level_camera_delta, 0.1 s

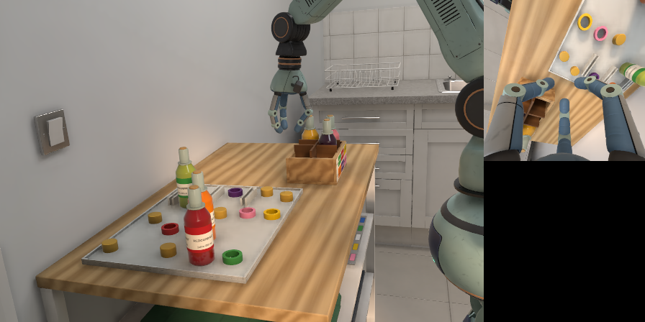R 99 269 1224, -9 100 0, -93 -8 35, 38, tips 0 -27 146, 23 14 147, -23 14 146. Base. Camera 478, -2 28 96, 100 8 0

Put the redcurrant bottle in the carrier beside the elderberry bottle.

R469498455500500499501t500500500i500500500m500500500 B500500500
